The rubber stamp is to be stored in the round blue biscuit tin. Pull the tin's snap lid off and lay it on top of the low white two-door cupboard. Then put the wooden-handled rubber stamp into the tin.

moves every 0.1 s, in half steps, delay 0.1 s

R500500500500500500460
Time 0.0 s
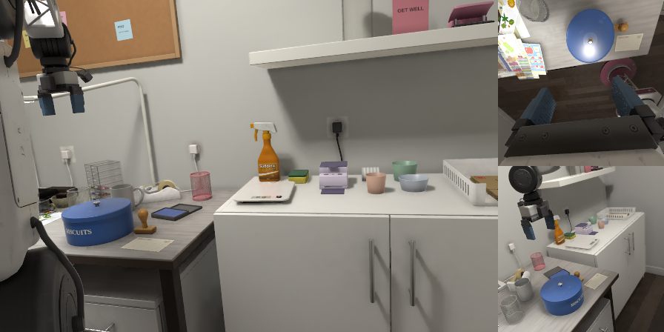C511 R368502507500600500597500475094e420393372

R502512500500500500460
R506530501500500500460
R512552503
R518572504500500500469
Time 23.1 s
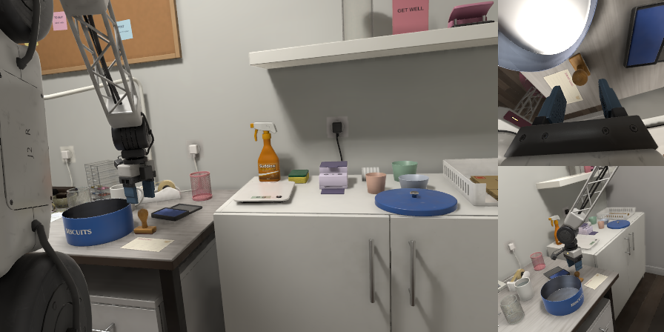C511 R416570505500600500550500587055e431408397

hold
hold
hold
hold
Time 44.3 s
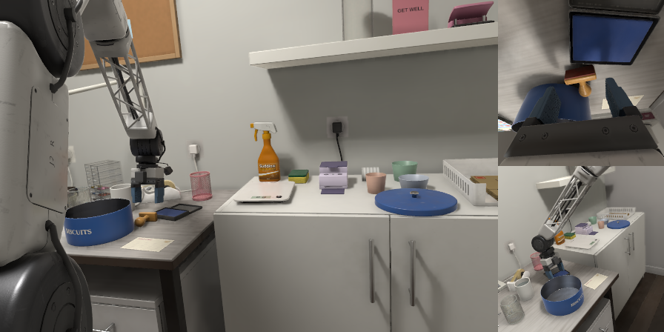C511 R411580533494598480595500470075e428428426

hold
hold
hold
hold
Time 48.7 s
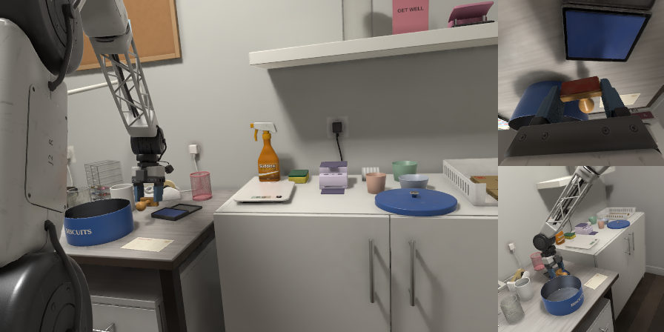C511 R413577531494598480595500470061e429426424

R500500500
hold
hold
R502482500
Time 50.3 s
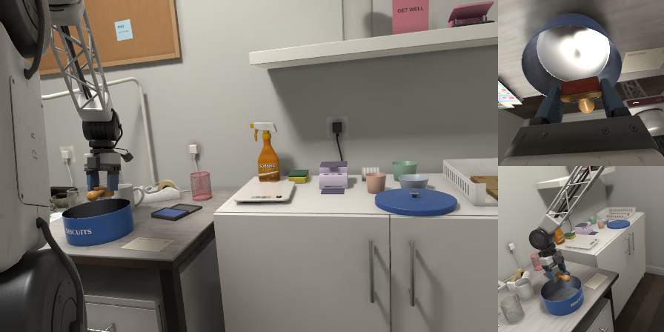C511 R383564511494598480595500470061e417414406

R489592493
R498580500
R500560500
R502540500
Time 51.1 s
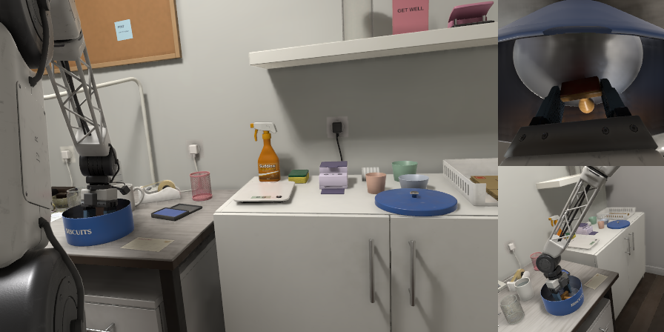C511 R380589508494598480595500470061e412425417

R500502500
hold
hold
R500502500500500500515
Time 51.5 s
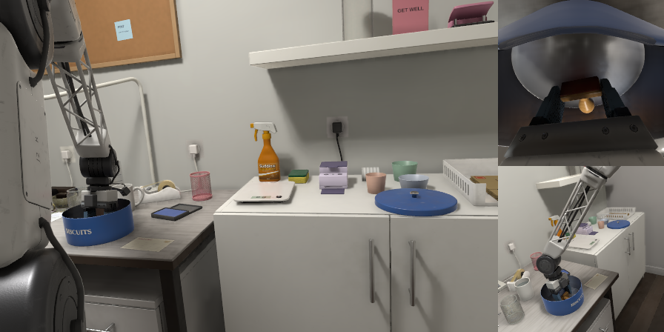C511 R380590509494598480595500470061e412425417

hold
hold
hold
hold
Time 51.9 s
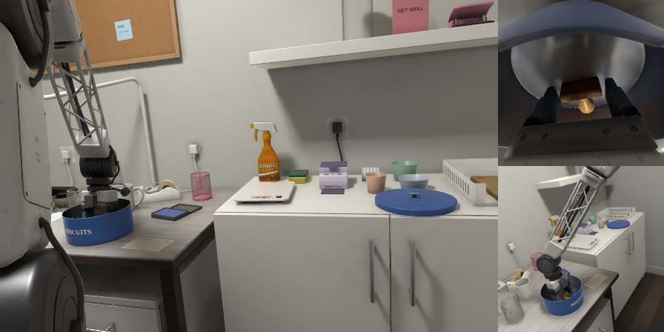C511 R380590509494598480595500470076e412425418

hold
R500490500500500500518
R500470500
R500446500
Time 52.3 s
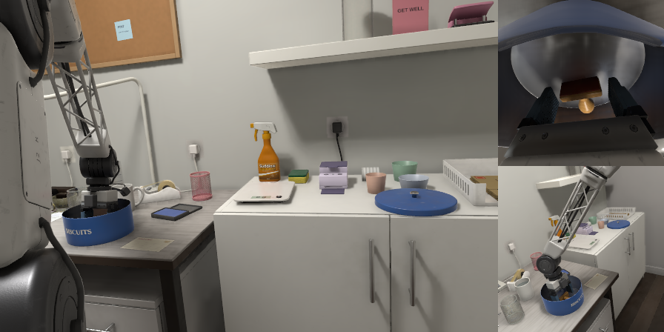C511 R380590508494598480595500470090e412425417

R500424500
R500406500
R500394500
R500392500
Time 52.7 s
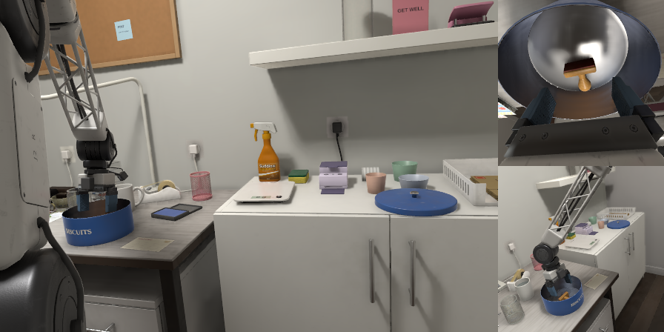C511 R380574508494598480595500470094e414418409

R500404500
R500422500
R500444500
R500466500
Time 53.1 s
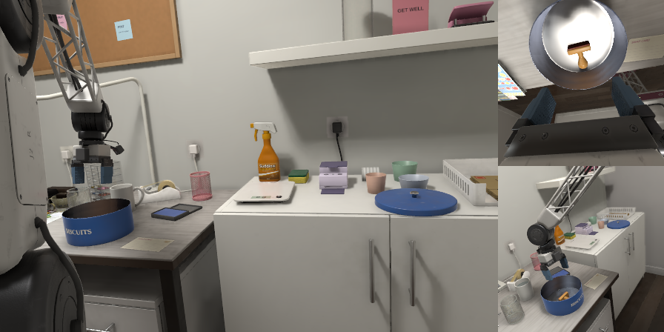C511 R380553508494598480595500470094e417409399

R500486500
hold
hold
hold
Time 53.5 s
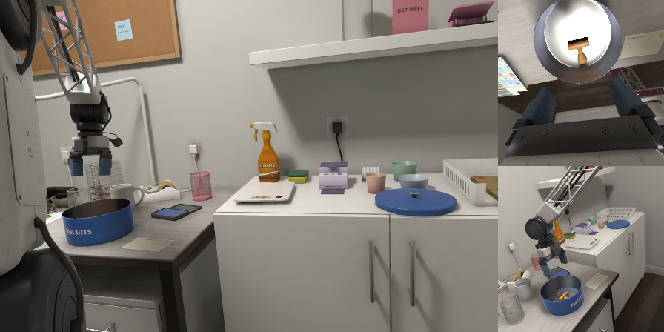C511 R380549508494598480595500470094e418408397

hold
hold
hold
hold
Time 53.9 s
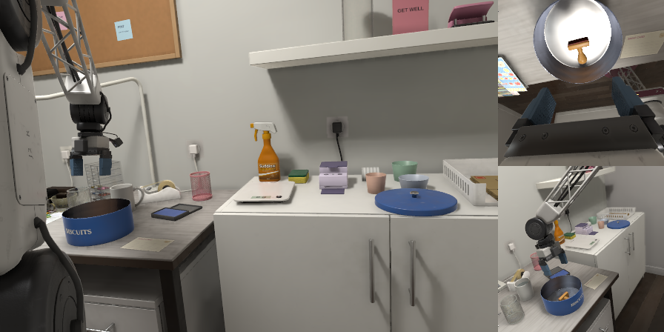C511 R380549508494598480595500470094e418408397

hold
hold
hold
hold
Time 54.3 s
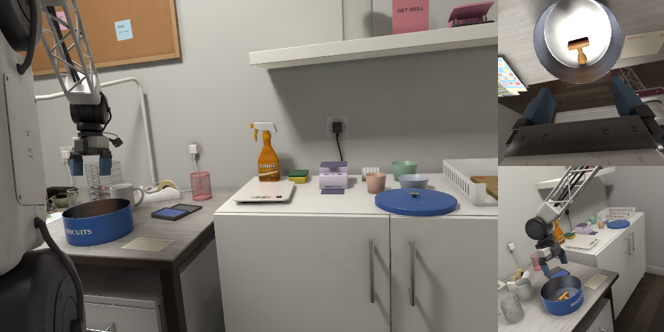C511 R380549508494598480595500470094e418408397

hold
hold
hold
hold
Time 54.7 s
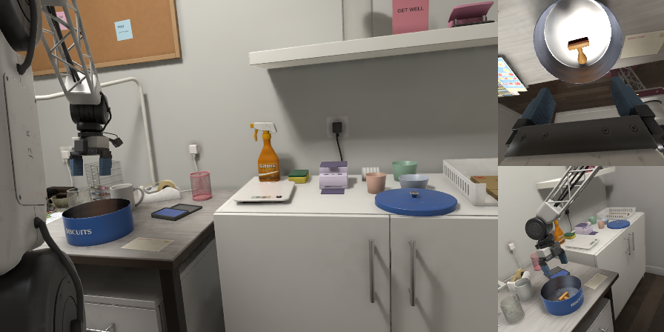C511 R380549508494598480595500470094e418408397

done
